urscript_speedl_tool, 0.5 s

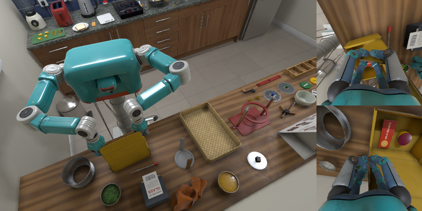R -344 818 339, -1 99 -11, 98 -1 -22, 3, tips 0 -9 123, 7 0 123, 0 8 124, -8 0 123. L -136 820 437, 8 100 -6, 82 -10 -56, 5, tips 0 12 121, 10 0 122, 0 -6 123, -6 0 123. Base. Camera 1870, -5 80 60, 100 6 0

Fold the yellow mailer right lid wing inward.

speedl(in_tool([0.053, -0.003, 0.023, -0.23, -0.27, 0.53]), a=5) # right
rq_move(255) # right
set_thumb([0.000, 0.000, 0.000]) # right
set_index([0.000, 0.000, 0.000]) # right
set_middle([0.000, 0.000, 0.000]) # right
set_ring([0.000, 0.000, 0.000]) # right
speedl(in_tool([-0.002, -0.054, 0.023, -0.28, -0.22, -0.56]), a=5) # left
rq_move(255) # left
set_thumb([0.000, 0.000, 0.000]) # left
set_index([0.000, 0.000, 0.000]) # left
set_middle([0.002, 0.001, -0.001]) # left
set_ring([0.000, 0.000, 0.000]) # left
set_base([0.000, 0.000, 0.000])
